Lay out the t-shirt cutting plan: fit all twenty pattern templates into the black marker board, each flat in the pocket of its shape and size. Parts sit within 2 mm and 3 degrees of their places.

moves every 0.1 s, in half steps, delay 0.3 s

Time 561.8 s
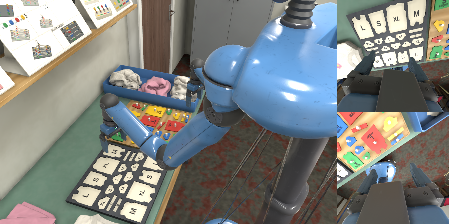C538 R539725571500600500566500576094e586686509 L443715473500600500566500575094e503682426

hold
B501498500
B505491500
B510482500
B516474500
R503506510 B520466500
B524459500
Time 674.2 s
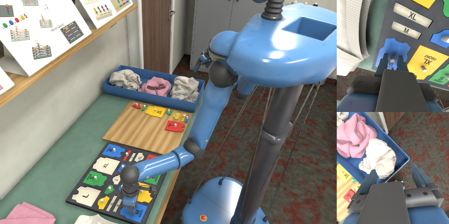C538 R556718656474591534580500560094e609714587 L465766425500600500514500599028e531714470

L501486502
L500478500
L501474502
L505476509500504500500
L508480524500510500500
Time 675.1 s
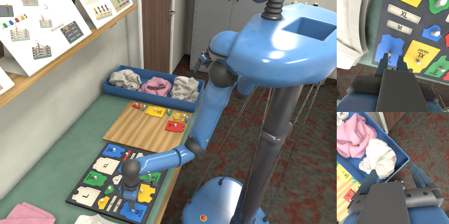C538 R556718656474591534580500560094e609714587 L467759429499600500520500598028e532714471

L539500614501546502500
L539500614502546503500
L539500614504546502500
L539500614503546500500
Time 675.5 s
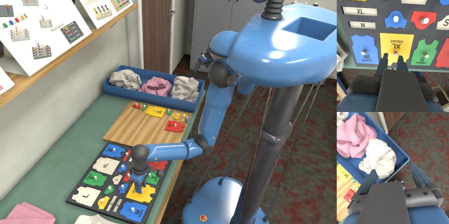C538 R556718657474591534580500560094e609714587 L474758450498600501548500588028e544717480

L539500614504546502500
L539500614504546502500
L539502614504546502500
L539502614504546502500
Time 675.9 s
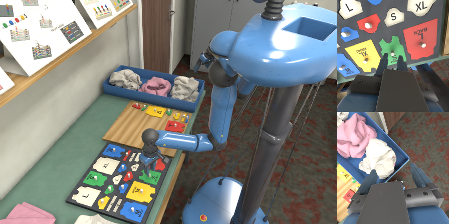C538 R556718657474591534580500560094e609714587 L482758475497600503575500566028e559718486

L541500615504546499500
L538500615504546499500
L538500615504546499500
L538500615504546499500
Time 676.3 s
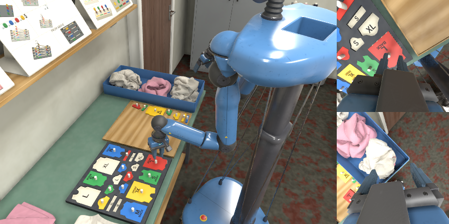C538 R556718657474591534580500560094e609714587 L491758500497600505594501535028e569717483

L539500616504548499500
L539500616504548499500
L539502616506546498500
L541502615506544498500
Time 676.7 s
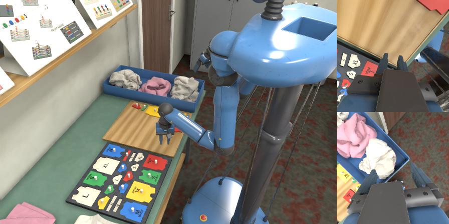C538 R556718656474591534580500560094e609714587 L500758525500600507600500500028e566717478

L540502611504544499500
L535504602503540498500
L527504580503532498500
L519504561503524498500
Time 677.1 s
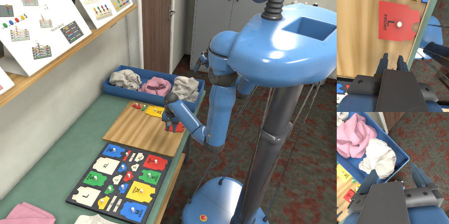C538 R556718656474591534580500560094e609714587 L509758550503600509594500465028e556718482

L512506539502514499500
L506506521503508500500
L502502509
hold
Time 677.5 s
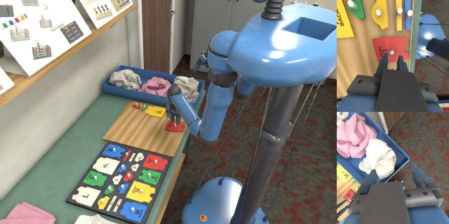C538 R556718657474591534580500560094e609714587 L515760567507599509583500445028e549718492

hold
hold
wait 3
L500510500
L500520500
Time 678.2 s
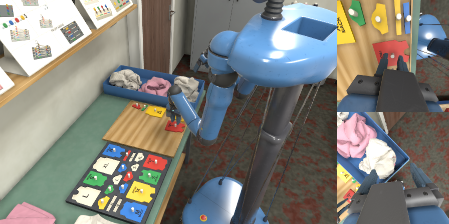C538 R556718657474591534580500560094e609714587 L515760568507599510582500443028e549717494

L499524498
L499524498500500500472
L500518500
L500510500
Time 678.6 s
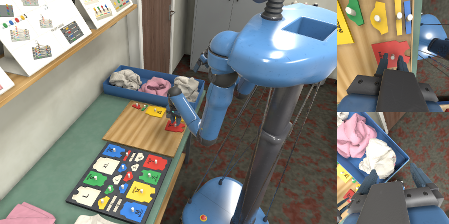C538 R556718657474591534580500560094e609714587 L515763568507599510582500443028e549717493

hold
L502502499
hold
hold
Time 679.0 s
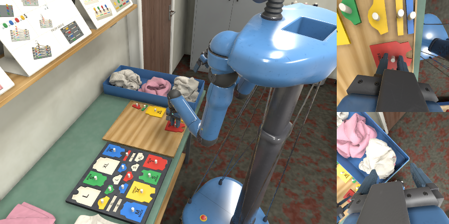C538 R556718657474591534580500560094e609714587 L515767568507599510582500443025e549718493

L500500500
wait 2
L500490500
L500478500
L500468500
L499462498
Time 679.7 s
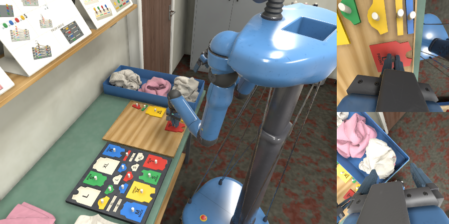C538 R556718657474591534580500560094e609714587 L515767568507599510582500443011e549718493

L493466490500494500500
L483476481499484498500
L466484463499472498500
L449490443500458500500
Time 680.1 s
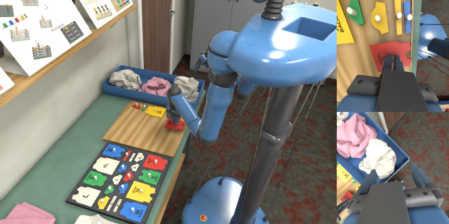C538 R556718657474591534580500560094e609714587 L515760568507599510582500443011e549717493

L430494422498444501500
L419498408498434501500
L416500403498430501500
L416500403498430501500
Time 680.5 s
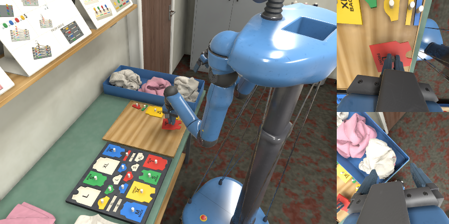C538 R556718657474591534580500560094e609714587 L507756560505599512592500462011e550718490

L414498405498430501500
L413500403498430501500
L413500403498430501500
L413500403498430501500
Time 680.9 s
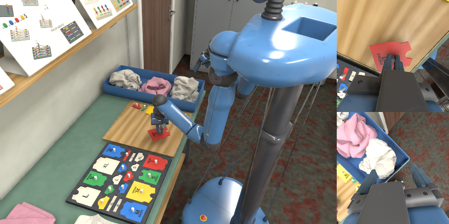C538 R556718656474591534580500560094e609714587 L489756539499599512599499513011e552718486

L412500401498428501500
L412498401498428501500
L412498401498430501500
L414498402498430501500
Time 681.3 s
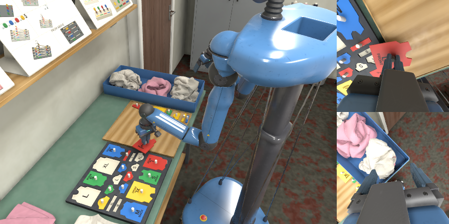C538 R556718657474591534580500560094e609714587 L470756517493599510578499562011e548718487

L414498402498430501500
L414498402498430501500
L413498400498430501500
L413498400498428501500
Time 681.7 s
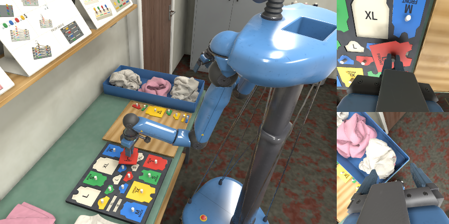C538 R556718657474591534580500560094e609714587 L451756495489599505534499594011e535716486

L414498402498430501500
L416500403498430501500
L419500408498434501500
L425502416498440501500
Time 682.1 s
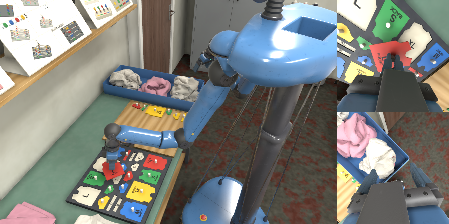C538 R556718657474591534580500560094e609714587 L433756473489599498481500598011e518711482

L440502432498450501500
L458502452498464501500
L472504471500478503500
L486502485500488503500
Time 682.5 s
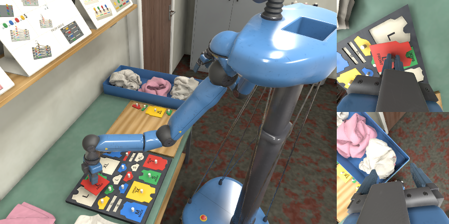C538 R556718656474591534580500560094e609714587 L416757452492599492435500576011e499699473

L494500495
hold
hold
hold
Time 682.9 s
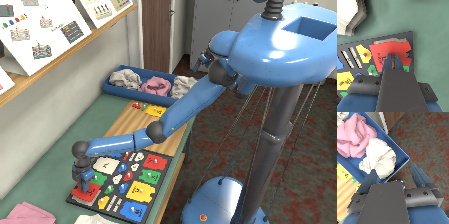C538 R556718656474591534580500560094e609714587 L409758445492599491422500562011e491691469

hold
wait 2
L502510499
L500520497
L500524497
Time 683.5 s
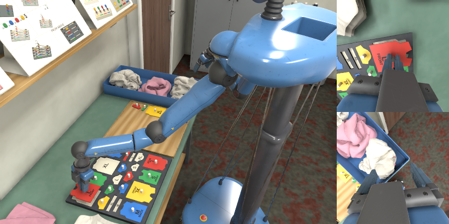C538 R556718656474591534580500560094e609714587 L409758445492599490421500562011e490691469

L499522498
L500518500
L500512500
L500508500
